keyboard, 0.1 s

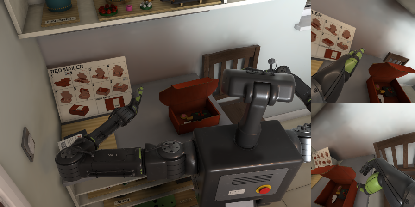R 400 822 1086, -84 50 -19, -22 0 97, 30, tips 15 24 124, 24 69 125, 6 69 125, -10 40 66, -21 39 60. L -54 812 921, 76 50 41, 47 1 -88, 30, tips 58 -102 76, 26 -142 98, 4 -153 103, -17 -144 97, -40 -124 84. Base. Camera 1794, -2 66 75, 100 3 0

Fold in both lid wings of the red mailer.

R> x1 L> z29 thumb -8 32 19 index -1 10 7 middle 1 18 9 ring 3 51 -2 little 6 35 11
